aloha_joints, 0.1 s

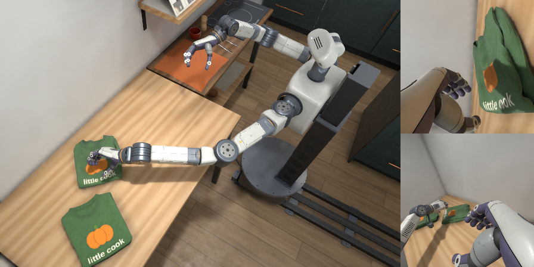R joints 101 -18 -59 59 -92 52 -122, 445 371 1112, -43 70 -57, 79 59 13, 62, tips 15 8 124, 21 86 125, 4 85 125, -13 86 122, -28 88 109. L joints 86 82 -69 39 91 -39 -74, 483 912 892, 18 73 -66, -98 15 -10, 47, tips 15 -16 124, 21 -77 125, 4 -77 125, -12 -78 122, -28 -80 109. Torso joints 469. Base. Camera -101 1078 1917, 32 -46 -83, -76 -65 7
[1.498, 1.435, -1.213, 0.680, 1.595, -0.678, -1.289, 0.48, 0.015, -0.016, 0.124, 0.021, -0.077, 0.125, 0.004, -0.077, 0.125, -0.012, -0.078, 0.122, -0.028, -0.080, 0.109, 1.771, -0.314, -1.022, 1.033, -1.597, 0.903, -2.127, 0.65, 0.015, 0.008, 0.124, 0.021, 0.086, 0.125, 0.004, 0.085, 0.125, -0.013, 0.086, 0.122, -0.028, 0.088, 0.109, 0.469, 0.000, 0.000, 0.000]

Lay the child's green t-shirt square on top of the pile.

[1.504, 1.423, -1.193, 0.639, 1.636, -0.714, -1.437, 0.49, 0.015, -0.015, 0.124, 0.021, -0.078, 0.125, 0.004, -0.077, 0.125, -0.012, -0.078, 0.122, -0.027, -0.080, 0.109, 1.771, -0.314, -1.022, 1.033, -1.597, 0.903, -2.126, 0.65, 0.015, 0.008, 0.124, 0.021, 0.086, 0.125, 0.004, 0.085, 0.125, -0.013, 0.086, 0.122, -0.027, 0.088, 0.109, 0.469, 0.000, 0.000, 0.000]
